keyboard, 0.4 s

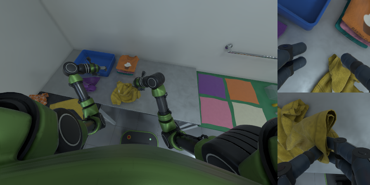R -1 616 367, -10 95 29, 98 15 -16, 0, tips 0 -8 146, 12 5 147, -12 6 147. L -295 595 505, 14 84 52, 94 -28 19, 50, tips 0 34 145, 12 -33 147, -12 -33 146. Base. Head 5 62. Camera 784, 0 88 47, 100 0 0

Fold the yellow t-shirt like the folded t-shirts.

R> d20 r42 w24 i5 l1 L> d17 r14 s14 i5 q1 l10
